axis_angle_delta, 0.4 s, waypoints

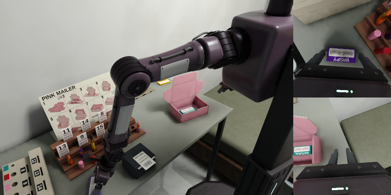R 401 -228 901, 53 -2 -85, -4 -100 0, 26. L 201 676 808, 19 45 -87, 92 -39 0, 110. Base. Camera -391 720 1606, 74 -38 -55, -46 -89 -1

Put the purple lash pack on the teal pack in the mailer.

right position: -0.1 -0.1 0.0; rotation: 0.89 -0.46 -0.05 0.1
left position: -0.1 0.1 -1.3; rotation: 0.00 -0.10 0.99 0.5
base: 0.0 0.0 0.0
